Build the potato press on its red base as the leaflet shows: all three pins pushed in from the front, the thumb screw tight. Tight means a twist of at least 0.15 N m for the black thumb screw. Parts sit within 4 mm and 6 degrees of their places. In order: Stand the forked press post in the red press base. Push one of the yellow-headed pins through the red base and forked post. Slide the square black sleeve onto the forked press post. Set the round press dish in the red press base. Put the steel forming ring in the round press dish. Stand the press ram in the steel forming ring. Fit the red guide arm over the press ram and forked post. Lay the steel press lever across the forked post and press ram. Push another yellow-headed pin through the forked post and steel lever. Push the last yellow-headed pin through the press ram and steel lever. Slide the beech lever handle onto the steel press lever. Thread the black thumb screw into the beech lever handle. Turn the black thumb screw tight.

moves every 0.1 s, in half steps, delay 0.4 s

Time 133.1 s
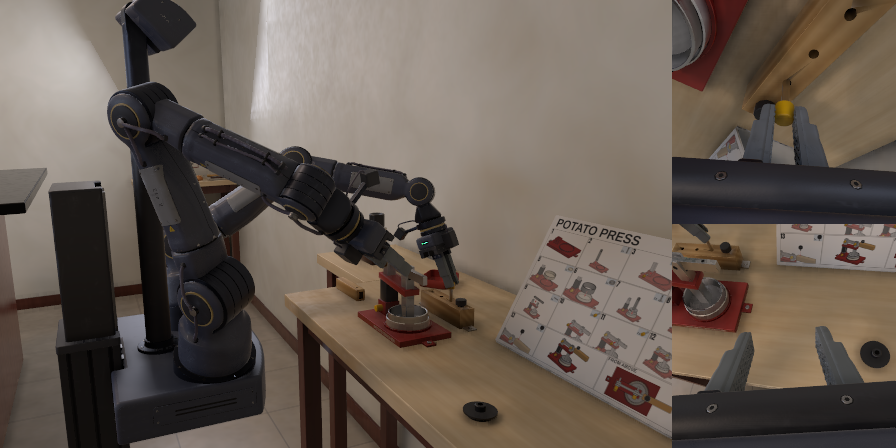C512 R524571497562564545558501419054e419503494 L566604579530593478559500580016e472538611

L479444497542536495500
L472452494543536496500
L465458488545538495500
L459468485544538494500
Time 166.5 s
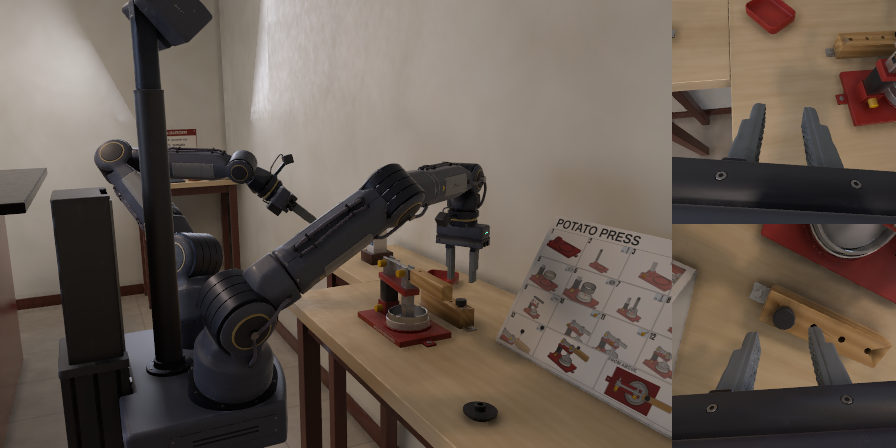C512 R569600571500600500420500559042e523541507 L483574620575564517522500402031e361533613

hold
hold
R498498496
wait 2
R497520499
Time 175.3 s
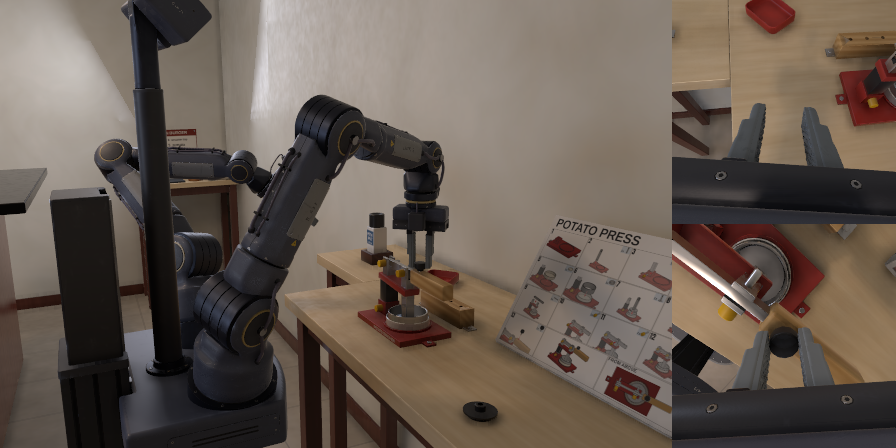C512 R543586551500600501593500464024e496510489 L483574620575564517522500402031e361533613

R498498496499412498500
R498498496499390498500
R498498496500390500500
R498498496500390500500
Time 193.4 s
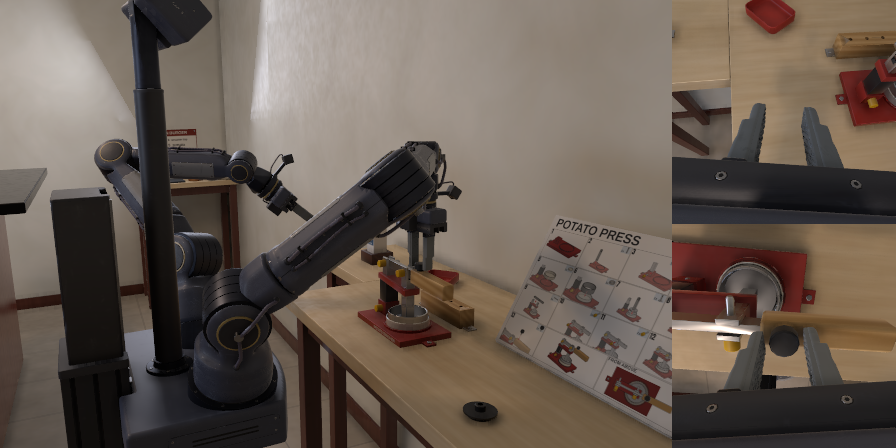C512 R543587551501600501567500426033e523533475 L484574620575564517522500402031e361533613

hold
hold
hold
hold
R496500497500508500500
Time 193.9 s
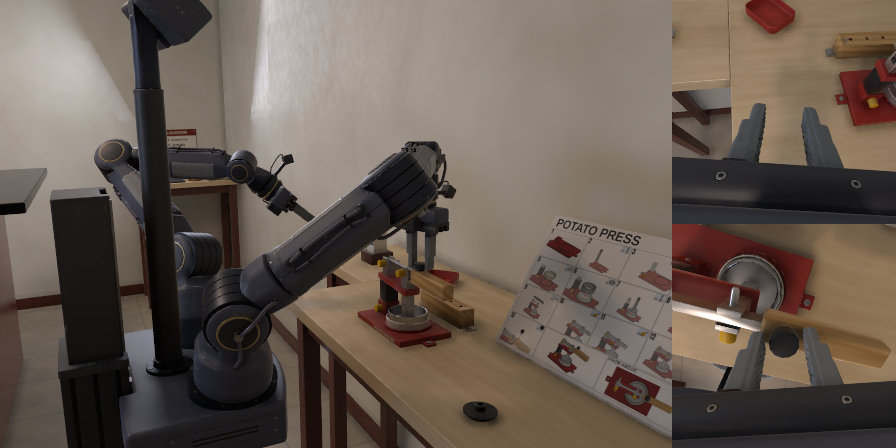C512 R543587551501600501570500429026e523533475 L484574620575564517522500402031e361533613

R496500497500546500500e496496500
R499500498500588500500
R499500498501608502500
R499500498503610501500
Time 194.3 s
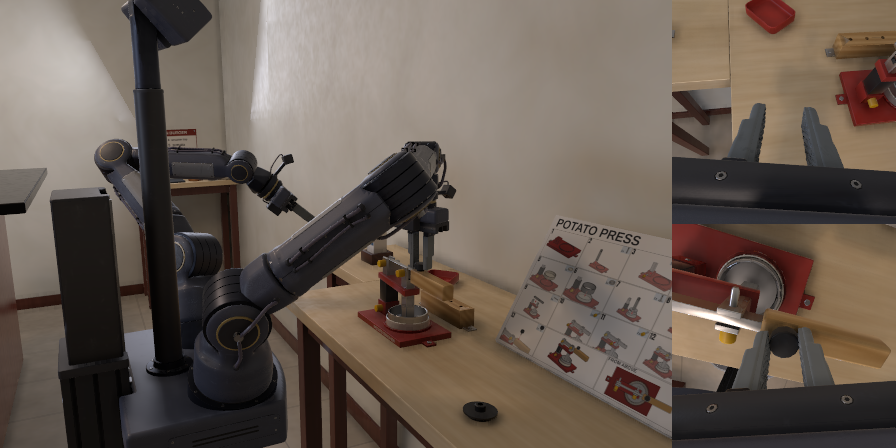C512 R543587551501600501568500427024e523532475 L484574620575564517522500402031e361533613

R497500499502610499500
R497498499500610500500e483482506
R499498498500610500500
R499500498503612501500
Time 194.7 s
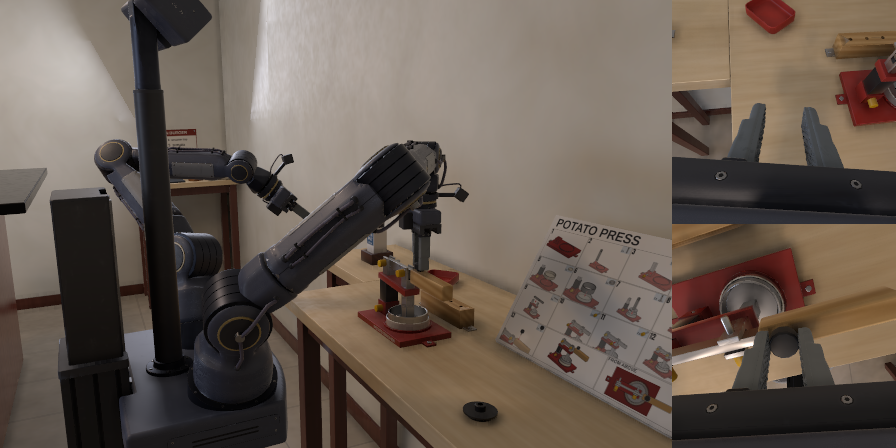C512 R543587551500600501502501400024e519528475 L484574620575564517522500402031e361533613

R497500499502614499500
R497500499502612499500
R500500500501612502500e486486507
R500500500501612502500
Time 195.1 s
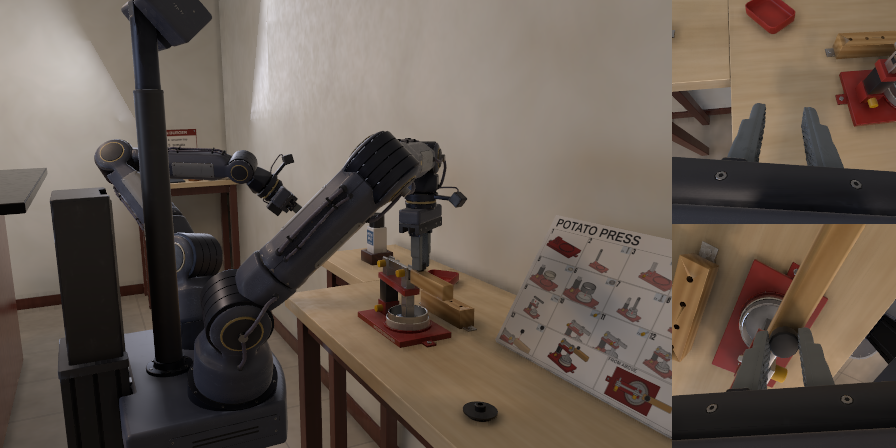C512 R543587551500600500435500424024e517525477 L484575620575564517522500402031e361533613

R499500498500612500500
R499500498501612497500
R499500498502610499500
R499500498500612500500e487490509
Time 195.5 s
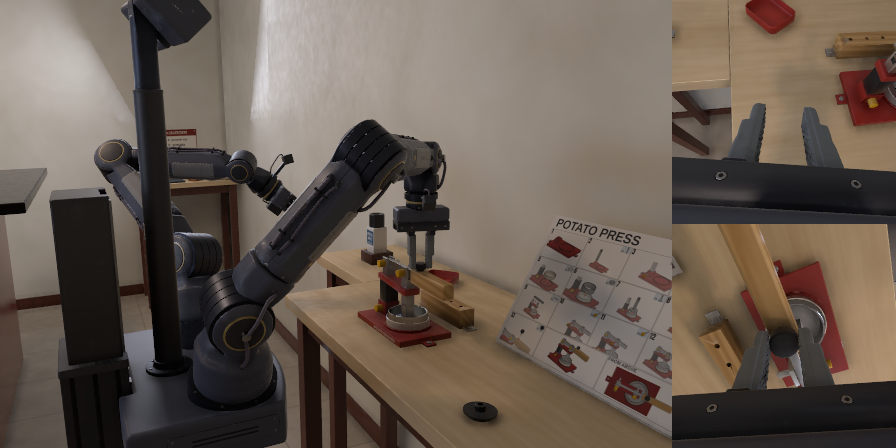C512 R543587551500600501400500508024e512520479 L484574620575564517522500402031e361533613

R499500498500612500500
R501500497500610500500
R501500497500612500500
R498500496500612500500
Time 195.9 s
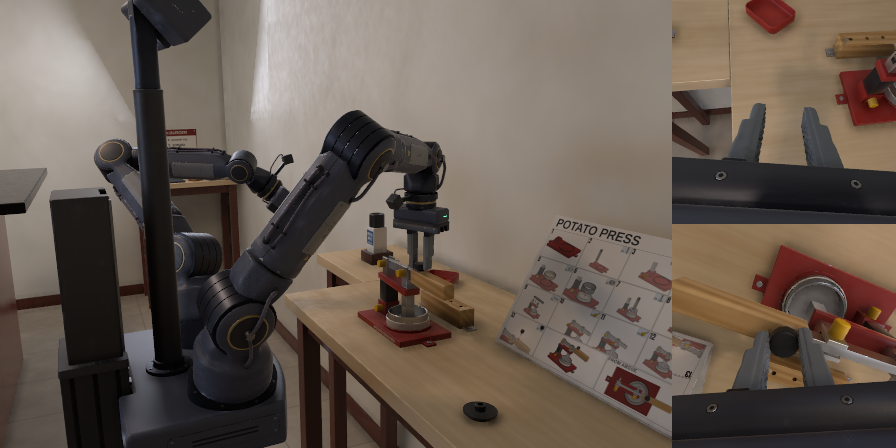C512 R542587551500600501439499579024e507517481 L483574620575564517522500402031e361533613

R498500496500612500500
R498500496500614500500
R498500496500612500500e488492513
R498500496500610500500
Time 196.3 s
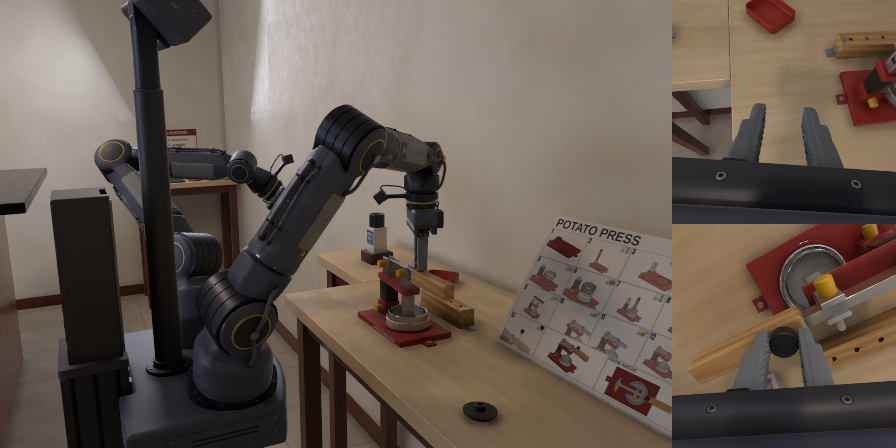C512 R543587551500600501507499600024e505515483 L483575620575564517522500402031e361533613

R500500496500612500500
R500498496500612500500
R498498496500612500500
R499500498500604500500
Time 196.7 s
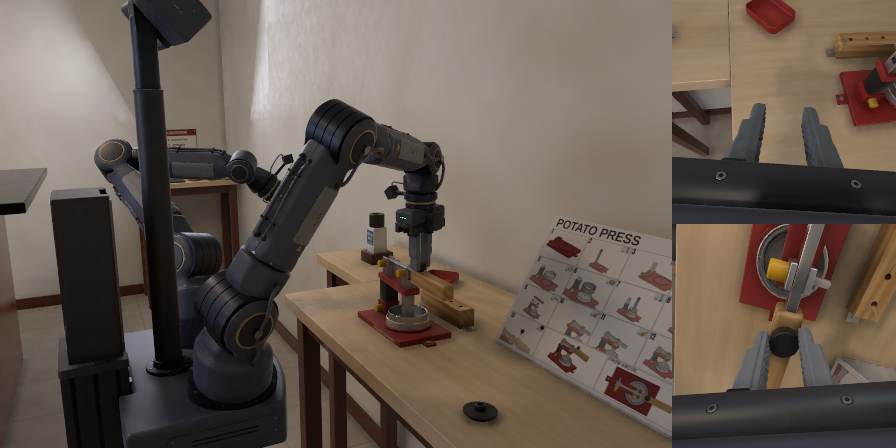C512 R542587551501600501585499553024e500512486 L484574620575564517522500402031e361533613

R499500498500564500500
R499498498500524500500
hold
hold
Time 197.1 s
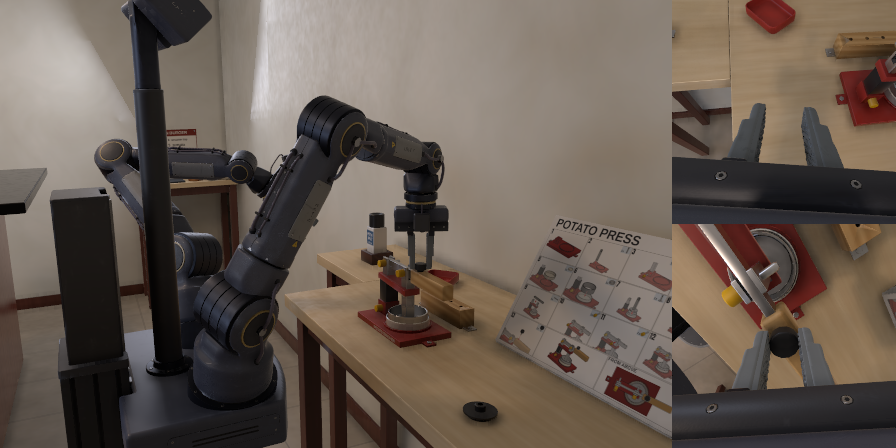C512 R543587551501600500599499483024e497511488 L484575620575564517522500402031e361533613

R498500496502498499510
R498500496502498499509
R499498498500500500500
R499498498
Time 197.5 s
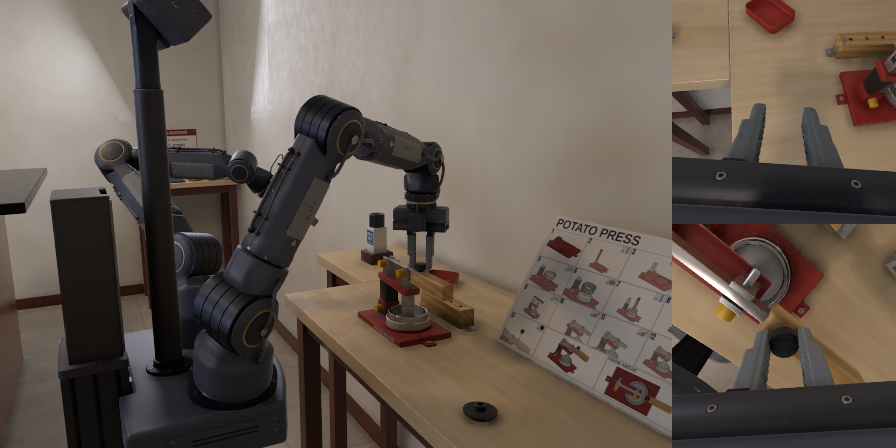C512 R543587551500600500593500464024e496510490 L484575620575564517522500402031e361533613

R497498499500492500500
R496500497500454500500
R498500496500412500500e517508485
R500498496499392498500
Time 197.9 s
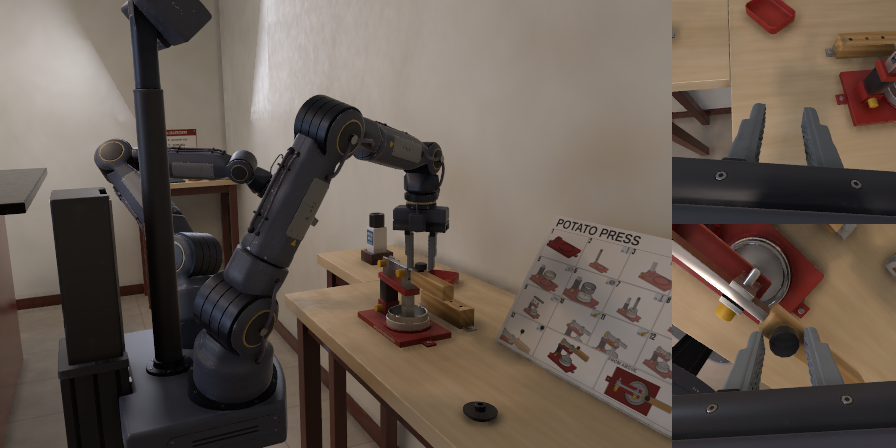C512 R543587551501600500594500465034e496510490 L484574620575564517522500402031e361533613

R501498497499388498500
R497498499500390500500
R499500498500388500500
R498498496500390500500
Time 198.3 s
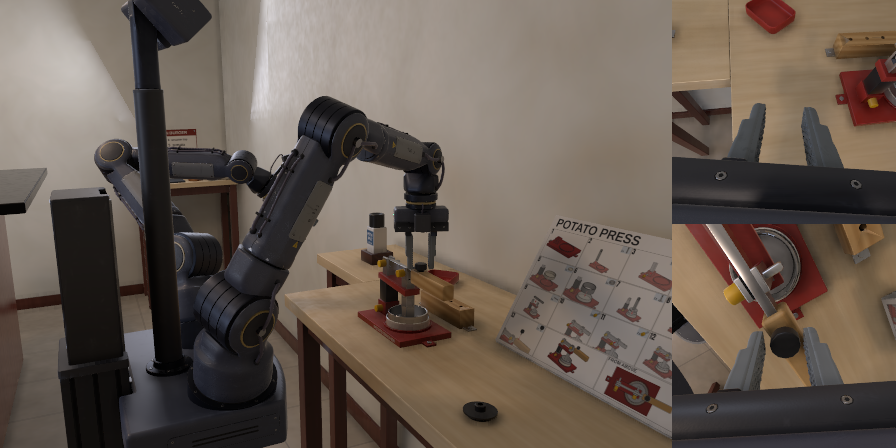C512 R543587551501600500598499518033e499511487 L484575620575564517522500402031e361533613

R498498496499386498500e521512485
R499498498499388498500
R499500498500388500500
R497500499500388500500
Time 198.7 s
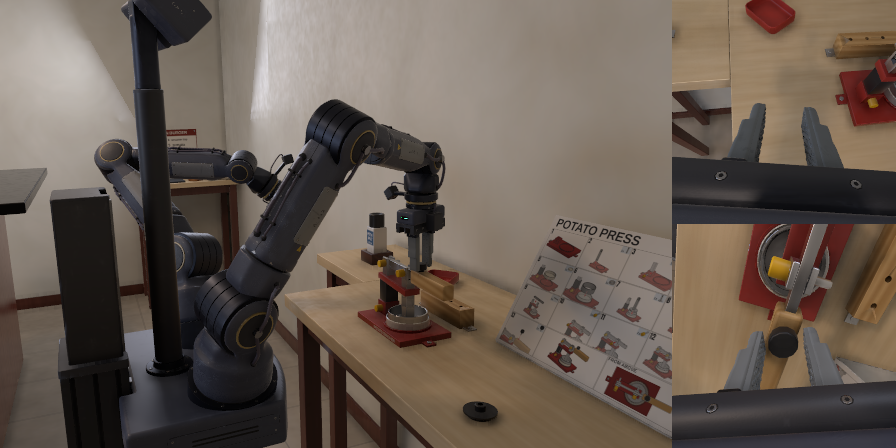C512 R543587551501600501561499579033e501513486 L484574620575564517522500402031e361533613

R498498496499390498500
R498498496497388499500
R499500498497388499500
R499500498500388500500e523518488
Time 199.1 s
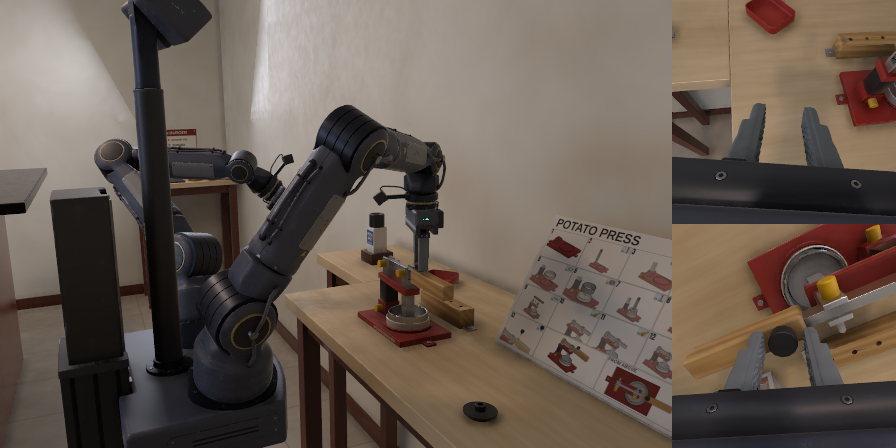C512 R543587551501600501472499596033e506516482 L484575620575564517522500402031e361533613

R499498498500388500500
R498498496499390498500
R499498498499390498500
R497500499500388500500
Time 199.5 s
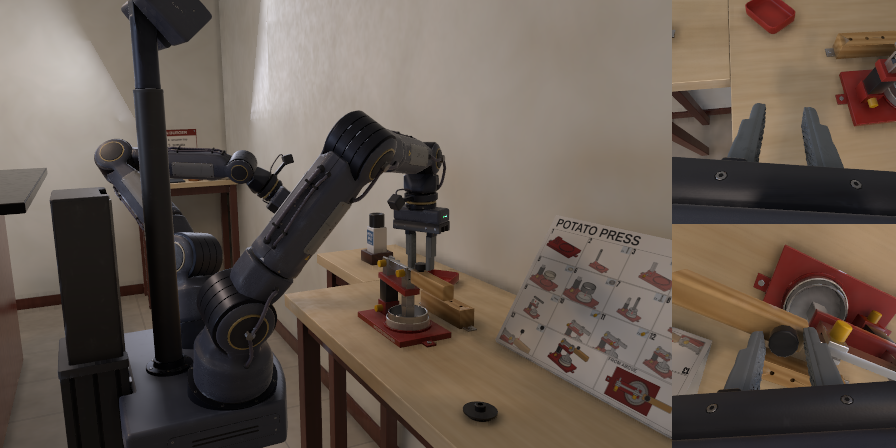C512 R543587551501600500415500552033e508517481 L484575620575564517522500402031e361533613

R499500498500388500500e524522490
R499500498499388498500
R499498498499388498500
R496498497499388498500
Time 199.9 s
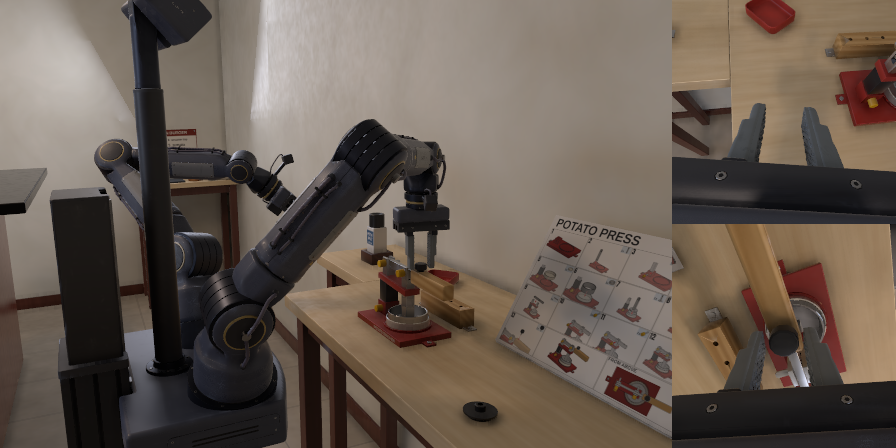C512 R543587551501600501404501473033e512521478 L483574620575564517522500402031e361533613

R498498496500390500500e521526492
R499500498500390500500
R499500498499390498500
R497498499499386498500
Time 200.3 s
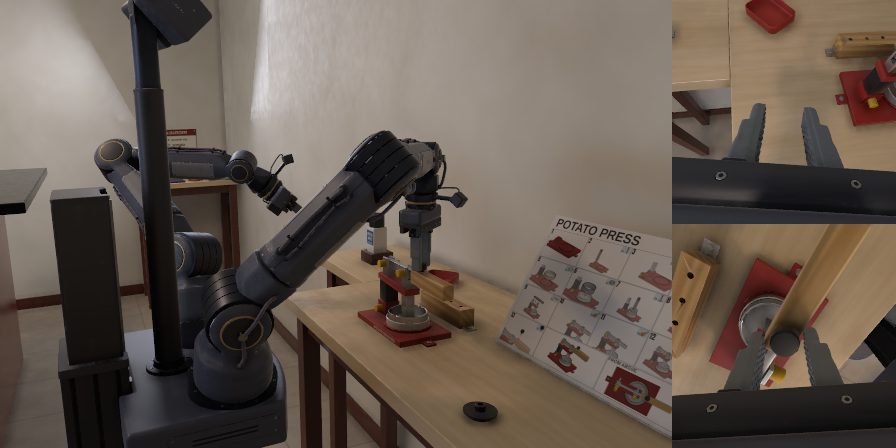C512 R543587551501600501466501406033e518526476 L484575620575564517522500402031e361533613

R499500498499396498500e521526496
R499500498500436500500
hold
hold
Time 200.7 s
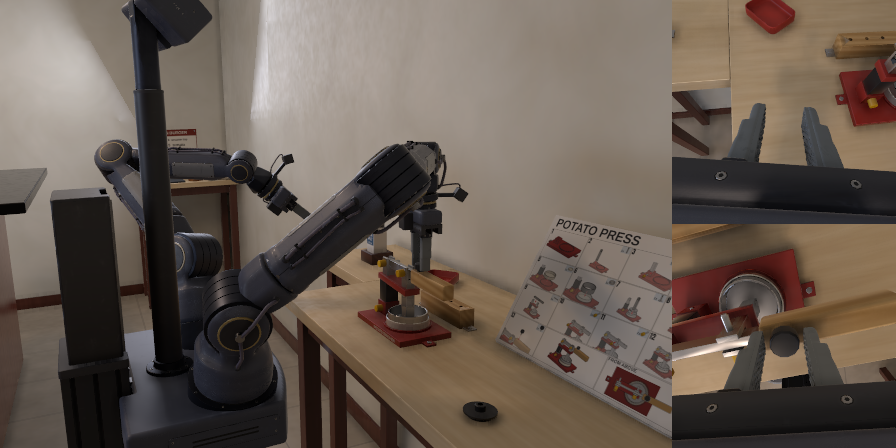C512 R543587551501600501538500407033e521530475 L484574620575564517522500402031e361533613

R499498498500500500467
R499498498
hold
hold
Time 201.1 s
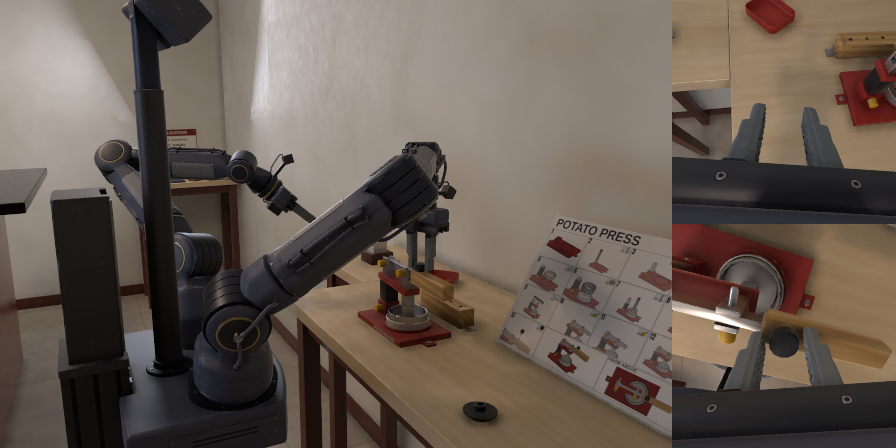C512 R543587551501600501570500429033e524534474 L484574620575564517522500402031e361533613

R497500499500508500500
R497500499500548500500
R497500499500588500500
R497500499500608500500
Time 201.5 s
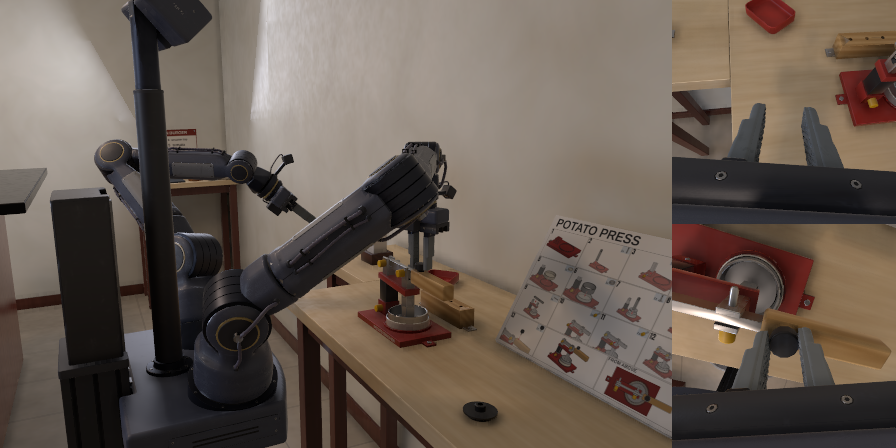C512 R543587551501600501570500429024e524534474 L484574620575564517522500402031e361533613

R499500498500610500500e484480504
R499500498502610499500
R499500498502612499500
R499500498502612499500
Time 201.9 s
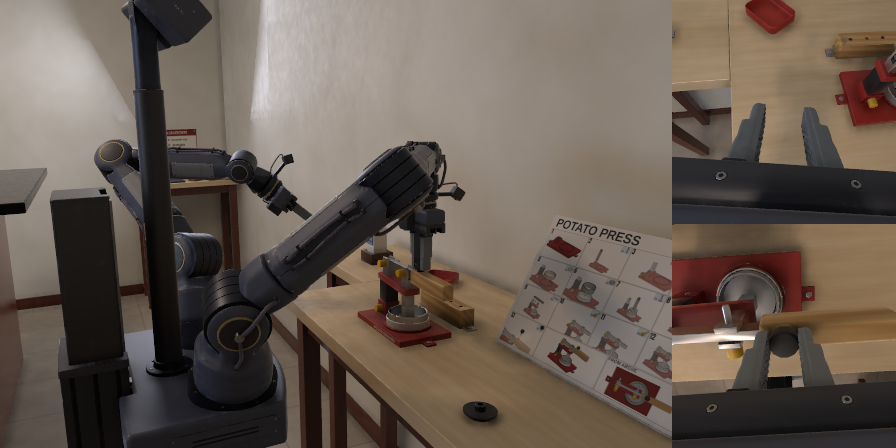C512 R543587551501600500533500405024e522531475 L484574620575564517522500402031e361533613

R499500498503612501500
R499500498503612501500e485484505
R499500498500610500500
R499500498500612500500
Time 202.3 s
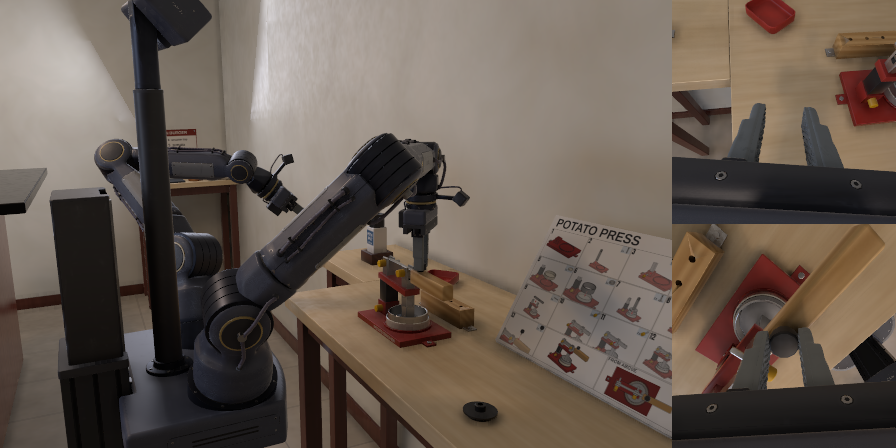C512 R543587550501600500453501412024e518526476 L484574620575564517522500402031e361533613

R500500500502612499500
R499500498502610499500
R499500498500612500500e484488508
R499500498500612500500
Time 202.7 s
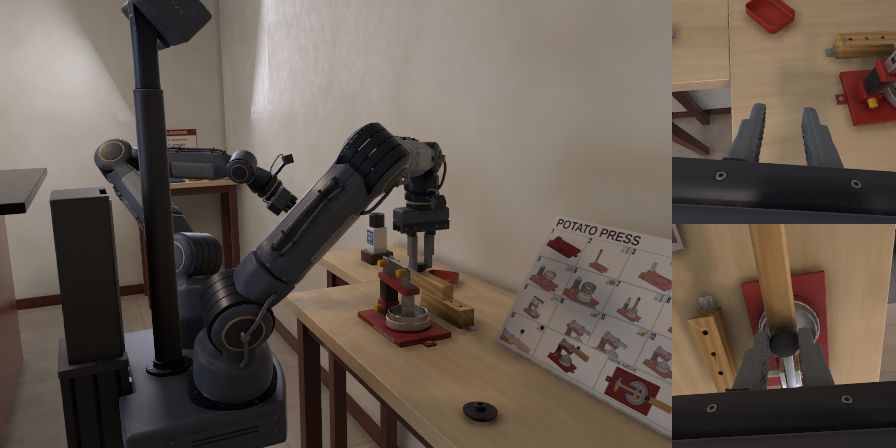C512 R543587550500600500403500476024e514522478 L484574620575564517522500402031e361533613

R499500498500612500500
R499500498500612500500
R499500498500612500500
R499500498499612498500
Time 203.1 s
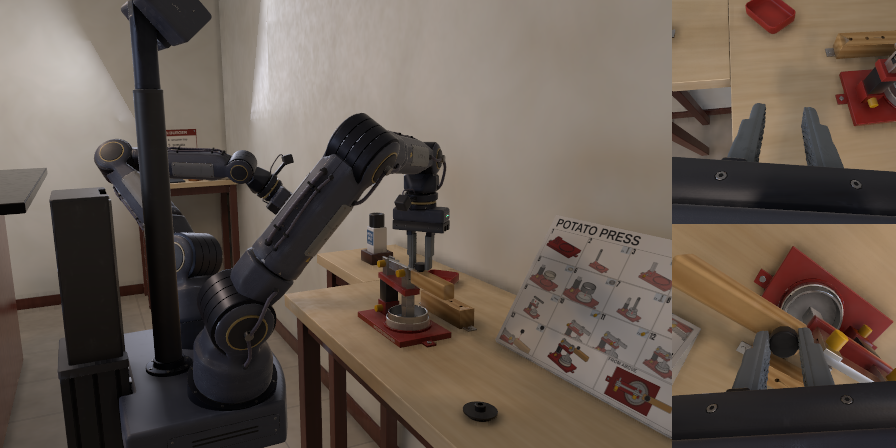C512 R543587551500600501416500555024e509518480 L483575620575564517522500402031e361533613

R498500496500608500500e487490509
R498500496500610500500
R498500496500612500500
R499500498500612500500
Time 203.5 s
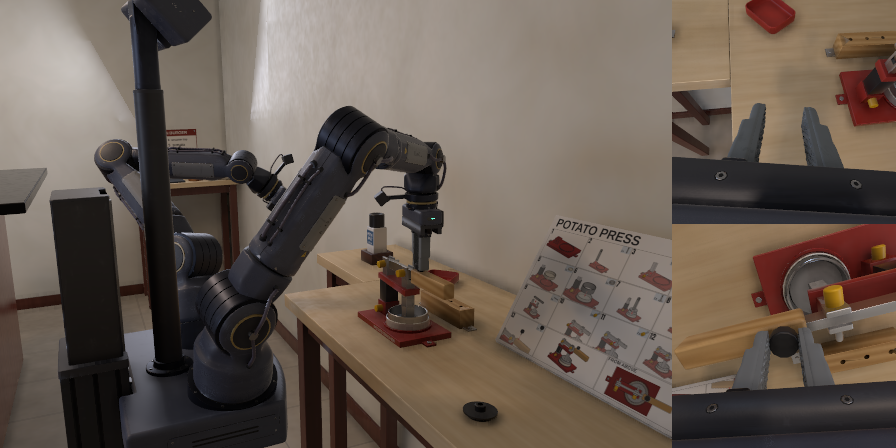C512 R543587551500600501485499599024e505515482 L484574620575564517522500402031e361533613

R501500497500606500500
R501498497502566499500
R499498498502528499500
hold
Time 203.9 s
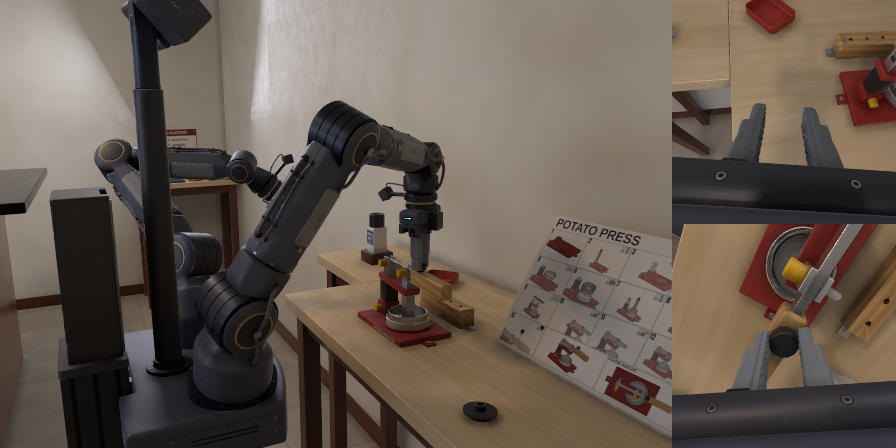C512 R542587551500600500563499578024e502513485 L483574620575564517522500402031e361533613

hold
R500500500500502500516
hold
hold
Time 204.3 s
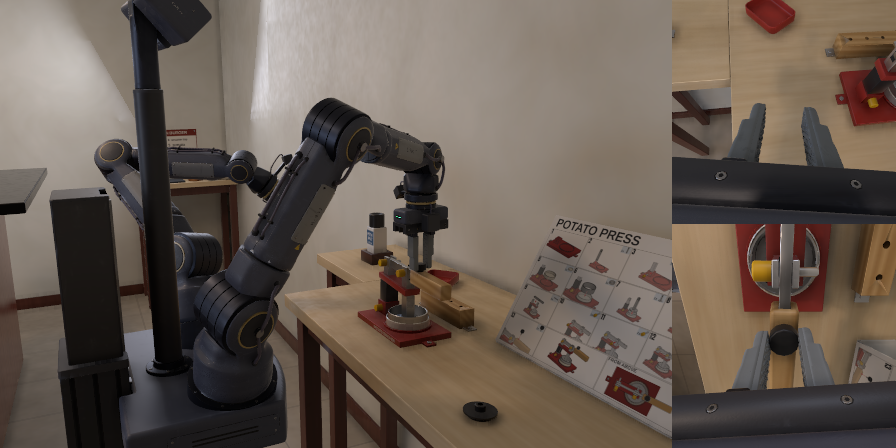C512 R543587550500600500588499548024e500512486 L483574620575564517522500402031e361533613

hold
R497498499502500499500
hold
hold
hold
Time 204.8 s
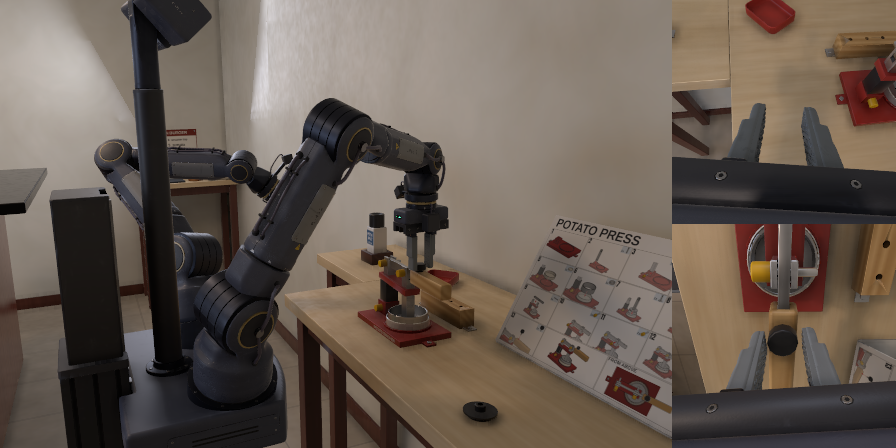C512 R543587551500600500588500547038e500512487 L484574620575564517522500402031e361533613

R498474496
R498448496
R493436495507504501500
R487442493513508503500
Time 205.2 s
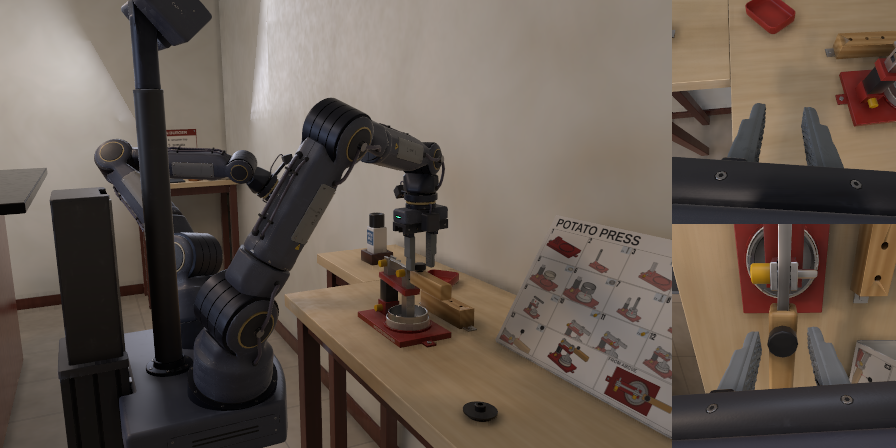C512 R543587551501600501588499547040e500512487 L483574620575564517522500402031e361533613

R479460490520514504500
R474478488527518504500
R468488485536522504500
R464492482541526506500
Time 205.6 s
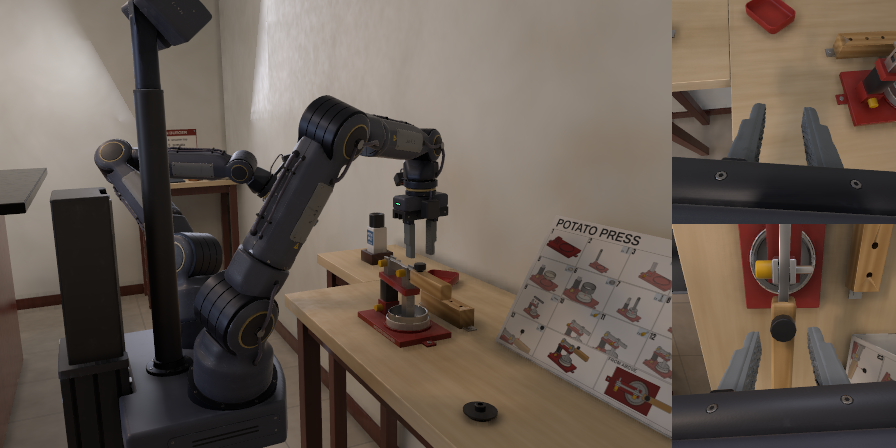C512 R542578551500600503589498546040e497510485 L483575620575564517522500402031e361533613

R462492483544528507500
R462492483545530509500
R462492481545530509500
R461492480546528506500
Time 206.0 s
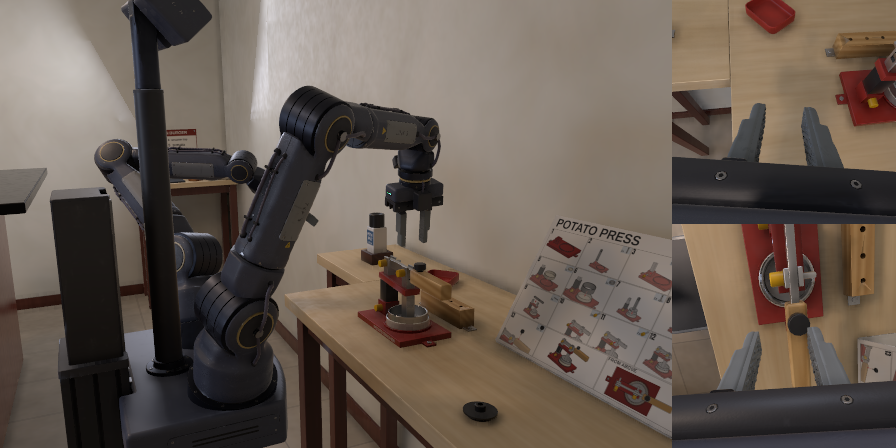C512 R537573549499597523594493534040e490507473 L484575620575564517522500402031e361533613

R463490480546528506500
R466488481544528507500
R469490482539526507500
R473492482534522505500
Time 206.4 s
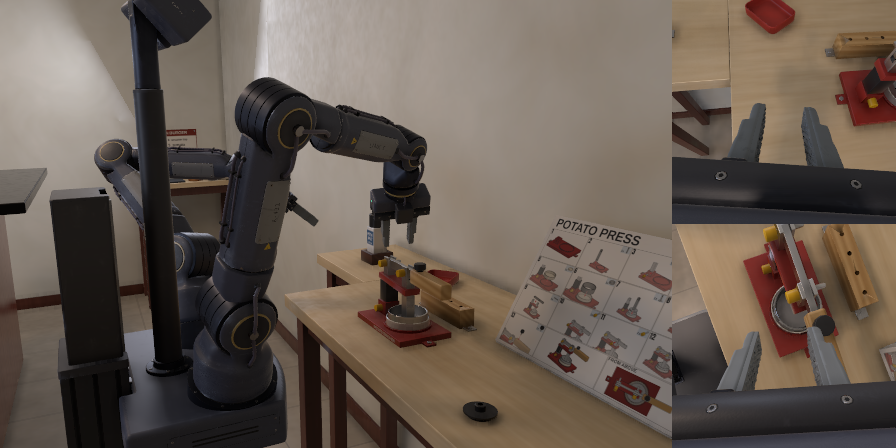C512 R529571545502585553599492509040e475505458 L484574620575564517522500402031e361533613

R486494489520512504500
R496498496508504503500
R500500500
hold
